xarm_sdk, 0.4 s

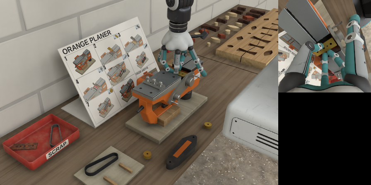R 500 -152 176, -1 -1 -100, 0 100 -1, 18, tips 0 -18 147, 95 -31 143, 8 14 146, -9 14 146, -90 -30 145. Base. Camera -1 673 698, 53 -65 -54, -78 -63 0
arm.set_servo_cartesian([500.4, -152.4, 176.5, -179.3, -0.4, 179.7])
arm.set_gripper_position(95)
arm.move_thumb(0.0, -17.7, 147.3)
arm.move_index(95.1, -30.8, 143.1)
arm.move_middle(8.3, 13.9, 146.2)
arm.move_ring(-8.8, 14.1, 145.8)
arm.move_little(-90.2, -29.6, 144.7)
base.move(0.0, 0.0, 0.0)

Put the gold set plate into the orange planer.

arm.set_servo_cartesian([500.4, -152.0, 176.0, -179.2, -0.5, 179.7])
arm.set_gripper_position(171)
arm.move_thumb(0.0, -22.7, 146.3)
arm.move_index(113.1, -36.8, 128.2)
arm.move_middle(14.8, 20.0, 147.1)
arm.move_ring(-14.7, 20.0, 147.0)
arm.move_little(-112.8, -36.9, 129.2)
base.move(0.1, 0.0, 0.0)
